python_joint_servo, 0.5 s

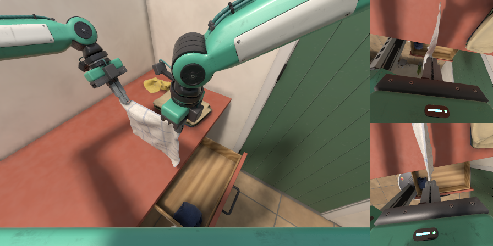R joints 137 16 -117 122 121 -52 34, 408 18 1118, 10 15 -98, 82 -57 0, 2. L joints 121 48 -119 100 137 -77 95, 539 211 1115, -26 -39 -88, 83 -56 0, 2. Torso joints 655. Base. Head 0 48. Camera 134 1 1444, 67 0 -75, 0 -100 0
right.servo_j([2.393, 0.272, -2.039, 2.137, 2.104, -0.907, 0.594])
right.gripper.move(0.002)
left.servo_j([2.104, 0.839, -2.082, 1.740, 2.386, -1.350, 1.665])
left.gripper.move(0.002)
torso.move(0.655)
base.move(0.000, 0.000, 0.000)
head.move(-0.001, 0.839)

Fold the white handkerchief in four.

right.servo_j([2.384, 0.263, -2.044, 2.135, 2.092, -0.898, 0.599])
right.gripper.move(0.000)
left.servo_j([2.062, 0.860, -2.084, 1.747, 2.381, -1.322, 1.650])
left.gripper.move(0.000)
head.move(-0.003, 0.839)
